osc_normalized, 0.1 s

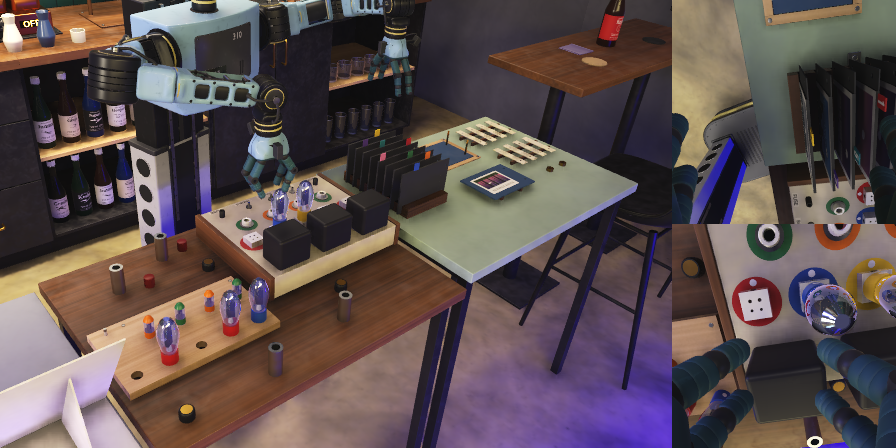R 412 -172 225, 2 2 -100, 38 92 2, 40, tips 19 -28 131, 19 28 131, -19 29 131, -19 -28 131. L 371 400 305, 0 0 -100, 93 -37 0, 112, tips 19 66 131, 19 -66 131, -19 -66 131, -19 66 131. Base. Camera 1233 -1155 952, -46 71 -54, 81 58 7

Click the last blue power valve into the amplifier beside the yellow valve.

[0.089, -0.132, -0.051, 0.000, 0.006, -0.105, 0.28, 0.000, 0.000, 0.000, 0.000, 0.000, 0.000, 0.000, 0.000, 0.000, 0.000, 0.000, 0.000, 0.002, -0.002, 0.000, 0.000, 0.000, 0.000, -1.00, 0.000, 0.000, 0.000, 0.000, 0.000, 0.000, 0.000, 0.000, 0.000, 0.000, 0.000, 0.000, 0.000, 0.000, 0.000]
